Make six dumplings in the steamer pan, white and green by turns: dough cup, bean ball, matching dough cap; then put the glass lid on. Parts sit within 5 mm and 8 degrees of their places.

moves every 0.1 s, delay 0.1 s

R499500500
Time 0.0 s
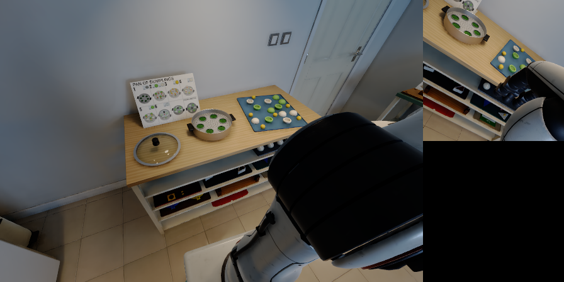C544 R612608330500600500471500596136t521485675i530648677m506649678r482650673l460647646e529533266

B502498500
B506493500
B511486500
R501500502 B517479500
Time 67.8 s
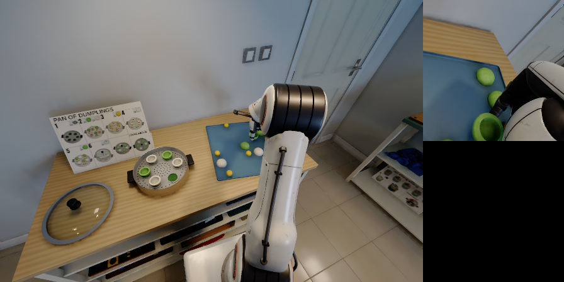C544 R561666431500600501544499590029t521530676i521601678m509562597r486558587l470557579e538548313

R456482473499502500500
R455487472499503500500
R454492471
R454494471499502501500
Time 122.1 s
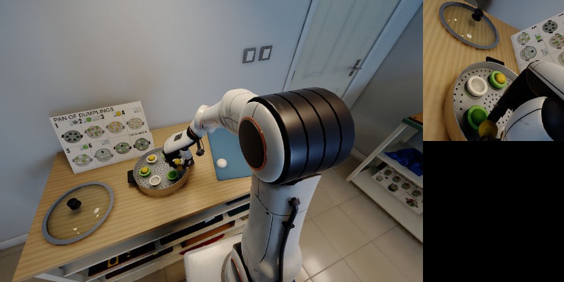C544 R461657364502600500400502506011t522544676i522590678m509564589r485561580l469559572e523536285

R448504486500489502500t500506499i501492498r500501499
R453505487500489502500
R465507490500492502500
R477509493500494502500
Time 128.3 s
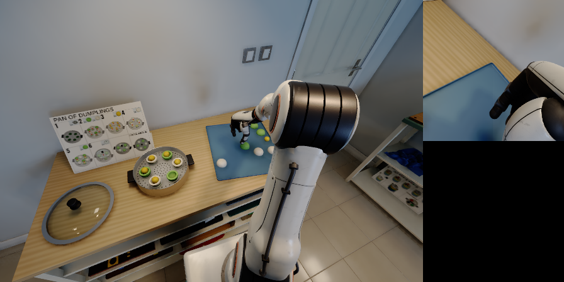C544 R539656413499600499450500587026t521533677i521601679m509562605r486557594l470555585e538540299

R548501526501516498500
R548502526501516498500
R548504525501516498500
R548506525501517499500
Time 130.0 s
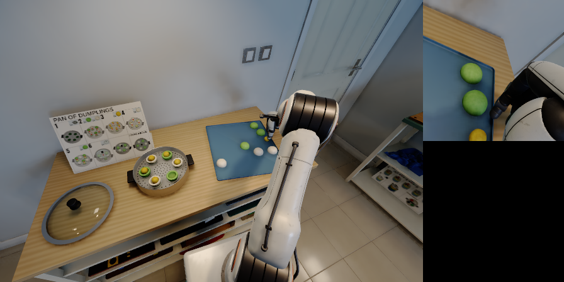C544 R587673440500600500514500599026t521533677i521601679m509562605r486557594l470555585e553558323

hold
hold
hold
R500509497t500503500i500495500
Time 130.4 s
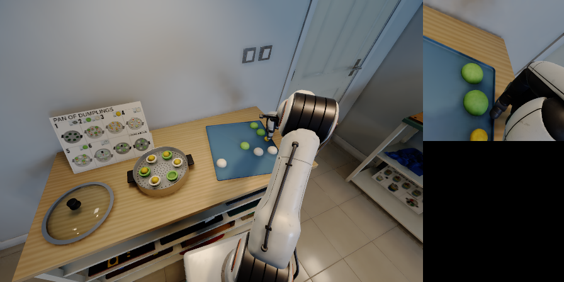C544 R587673440500600500514500599026t521533677i521601679m509562605r486557594l470555585e553558322

R501520496t500505500i500493500
R501521497t500505500i500493499
R500513499t500504500i500492499
R499506499t500504500
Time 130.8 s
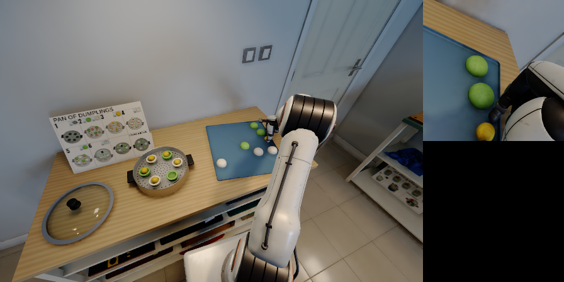C544 R587681439500600500514500599018t521538677i521594678m509562605r486557594l470555585e554560324

Rt500504500i500496500
Rt500504500i500496500
Rt500501500i500499500
Rt501504499i501495499m500500498r500500498l500500498
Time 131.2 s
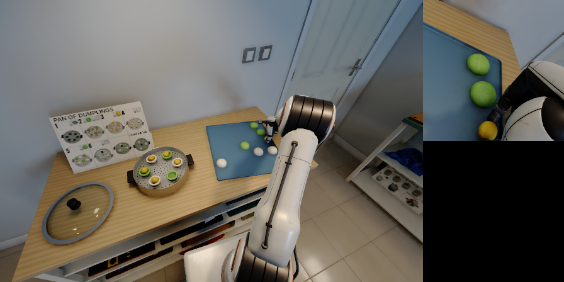C544 R587682439500600500514500599013t521541677i522590678m509562605r486557594l470555585e554561325

Rt501507498i501493498m500500495r500500496l501500496
Rr500500496l501501496
R500497498t501508498i501492498m500500495r500500496l501501496
R500487498m500500496r500500496l501501496
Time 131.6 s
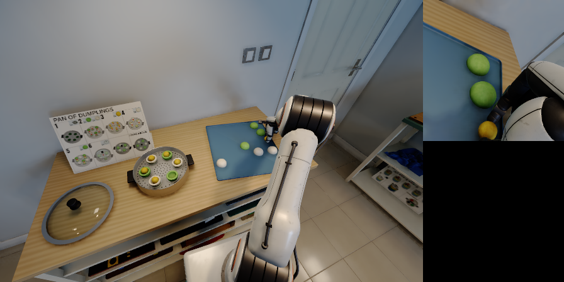C544 R587682439500600500514500599011t521542676i522588678m509562600r486557590l470556581e554561325

R498475497500501500500m500500496r500500496
R489463493500502500500i501493498m500500496r500501496l500501497
R478459488500503500500m500500496r500501496l500501497
R467462482500504499500m500500496r500501496l500501497
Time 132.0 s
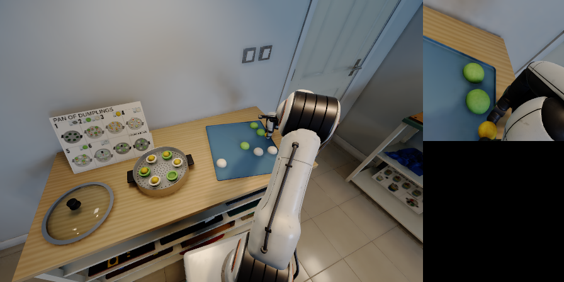C544 R584670437500600501516499599011t522543676i522588678m509562595r486557585l470557576e552556321

R459471476499504500500m500500496r499501497l500501497
R453480473499504500500
R452486472499504500500m500501497r499502498l500501499
R451491472498504500500
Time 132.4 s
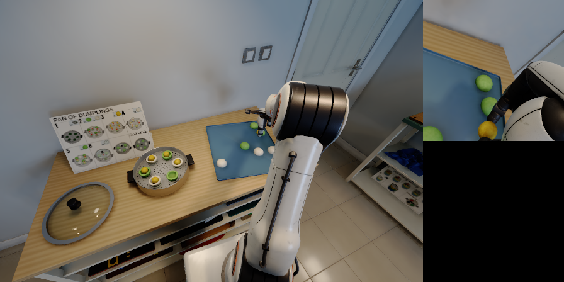C544 R566659428500600502522498597011t522543676i522588678m510563590r486558581l469559573e542545308

R451494472498505500500
R450496472499505500500r500502499
R449498472499504500500
R449500472498504501500
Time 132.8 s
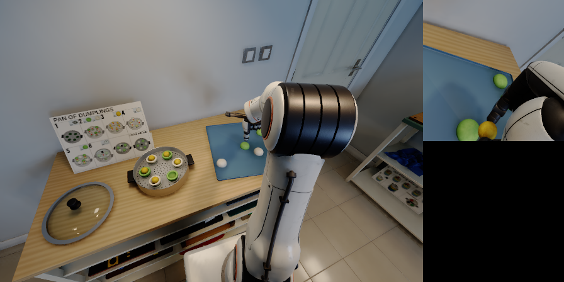C544 R546656416501600502529498596011t522543676i522588678m510564589r486560580l469559573e533538295

R449501472498505501500
R449501471499505501500
R450500472499504500500
R450501472499504500500
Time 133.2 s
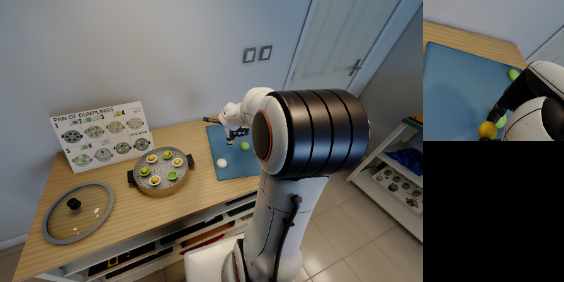C544 R524656404501600501536499593011t522543676i522588678m510564589r486561580l469559572e528536285

R450501472499504501500
R450501471498504501500
R450500472498504501500
R450501472498504501500
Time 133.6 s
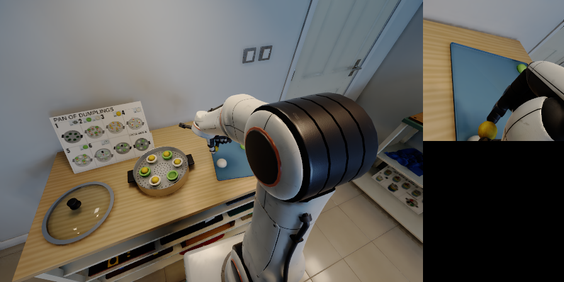C544 R503656392501600501542498591011t522543676i522588678m510564589r486561580l469559572e525535279

R449502472499504501500
R450502472499504501500
R451502472498504501500
R450502472498504501500
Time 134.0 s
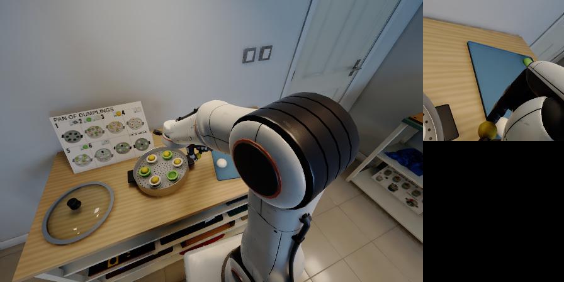C544 R481657380501600502548498588011t522543676i522588678m510564589r486561580l469559572e521535278

R450503473498504501500
R453505473498504501500
R456507475498504501500
R467508482498503501500
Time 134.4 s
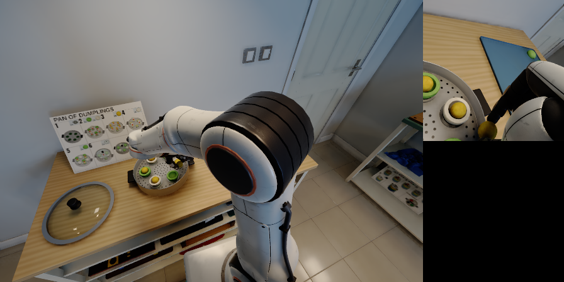C544 R461658368501600501554498584011t522543676i522588678m510564589r486561580l469559572e514536281

R479509488498502501500
R491506494
R498502498
hold
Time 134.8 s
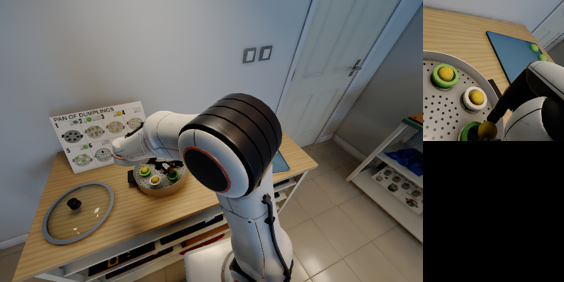C544 R453661364501600500556499583011t522543676i522588678m510564589r486561580l469559572e507538283

R501499499500500501500
hold
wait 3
R502499501
R503499501
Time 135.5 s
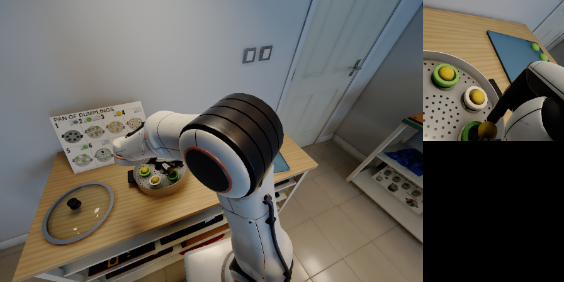C544 R453661364500600500556500583011t522543676i522588678m510564589r486561580l469559572e507538283

hold
hold
hold
R501507499
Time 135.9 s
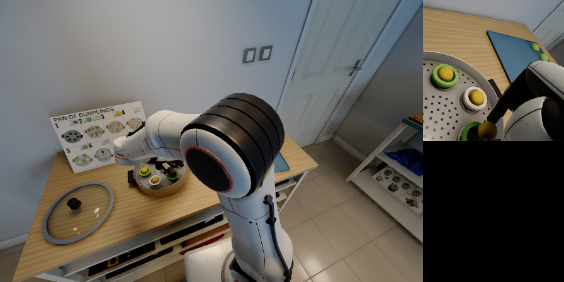C544 R453661364500600500556500583011t522543676i522588678m510564589r486561580l469559572e507538283

R501514499
R501516499
R501513500
R501509500
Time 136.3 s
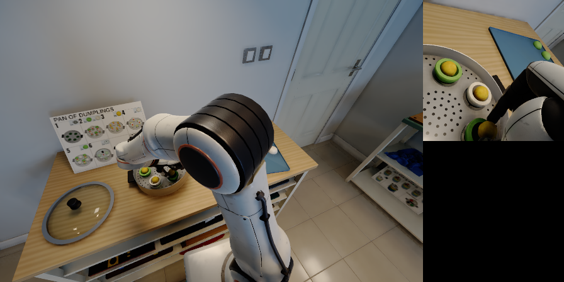C544 R453667364500600500556500583011t522543676i522588678m510564589r486561580l469559572e505539285

R501505500
hold
hold
hold
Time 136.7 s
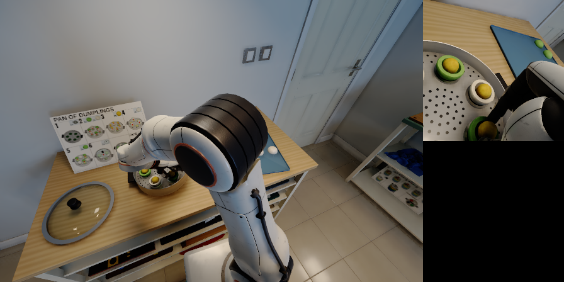C544 R453669364500600500556500583011t522543676i522588678m510564589r486561580l469559572e504540286

Rt500504499i500496499
Rt500499500i500499500
Ri500501500
Rt500499500i500502500
Rt500498500i500502500
Rt500497500i500503500
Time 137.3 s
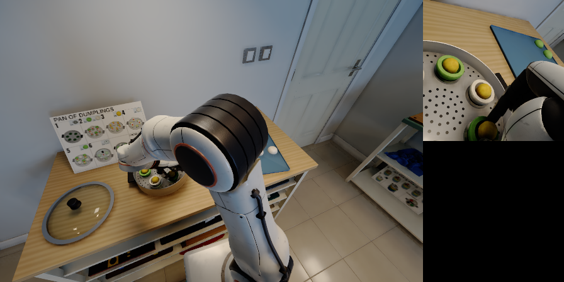C544 R453669364500600500556500583015t521541677i522590678m510564589r486561580l469559572e504540286

Rt500492500i499510500m500499506r500497504l501498503
Rt500488500i499516500r500495505l501496505
Rt500484500i500517500m499499510r500498508l501498507
Rt500486500i500514500m499499510r500499505l500499505
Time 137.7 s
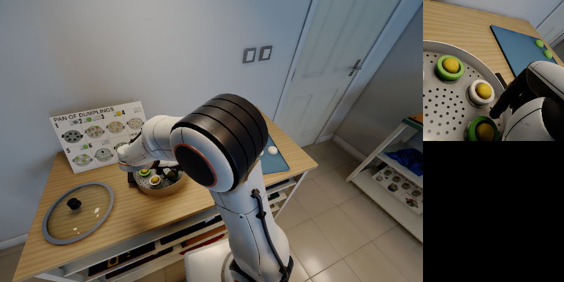C544 R453669364500600500556500583032t521530677i521604678m509562594r486557584l470556577e504540286

Rt500492500m500500508r500499504
Ri500503500m500500505r500500503l500500502
Rr500500503l501500502
Rr500500503l501500502
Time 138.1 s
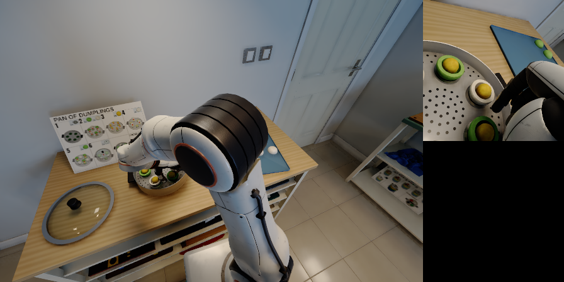C544 R453669364500600500556500583047t521519677i521614678m509562605r486557590l469556581e504540286

R502495499r500500503l501500503
R502486499r500501502
R509478503500499500500
R522474510500497500500
